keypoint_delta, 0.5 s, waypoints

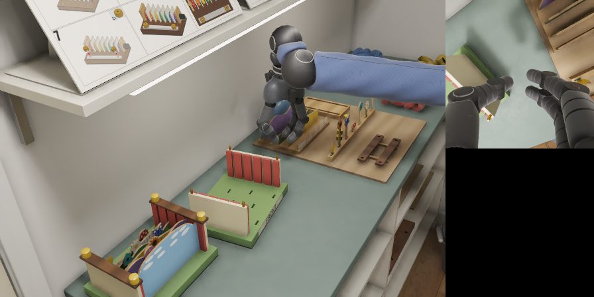R 111 652 1117, -5 100 3, 93 3 37, 20, tips 0 -22 177, 15 20 178, -15 20 178. Base. Camera 1595, -4 52 85, 100 7 0

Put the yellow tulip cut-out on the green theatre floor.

R601515531493499533504502478t500500500i500500500m500500500 B500500500
